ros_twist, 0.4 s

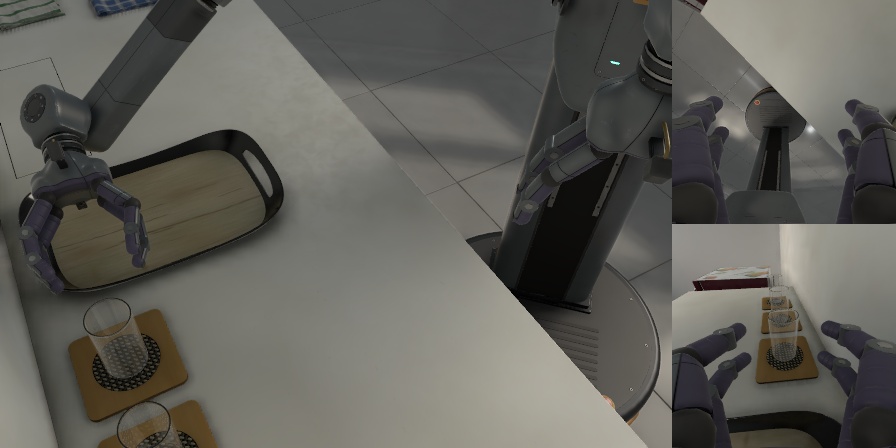R 552 -691 126, 74 62 -27, 64 -77 0, 94, tips 22 -57 175, 22 57 176, -22 56 176, -22 -57 176. L 448 -66 313, 0 0 -100, 0 -100 0, 151, tips 22 88 176, 22 -88 176, -22 -88 176, -22 88 176. Camera 992 -209 828, -64 -19 -74, -29 96 0

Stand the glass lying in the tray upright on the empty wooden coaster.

finished: true
